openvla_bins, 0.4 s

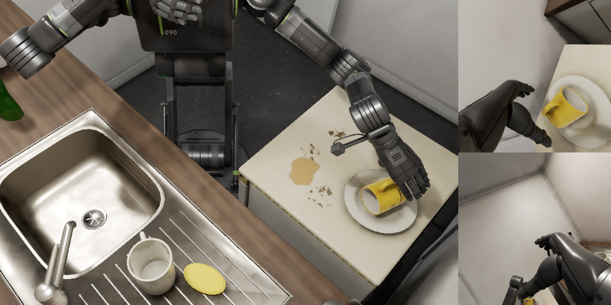R -57 -323 843, 97 26 2, -13 54 -83, 96, tips 15 -12 123, 21 106 124, 4 106 125, -13 107 122, -28 104 102. L 423 63 1030, 40 31 86, -43 -77 48, 96, tips 15 12 123, 21 -106 124, 4 -106 125, -13 -107 122, -28 -104 102. Camera 1896, 0 -58 -82

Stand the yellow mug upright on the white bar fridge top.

128 128 128 128 128 128 255 128 128 128 128 128 128 128 128 128 128 128 128 128 128 128 128 143 151 128 131 132 255 128 128 128 128 128 128 128 128 128 128 128 128 128 128 128
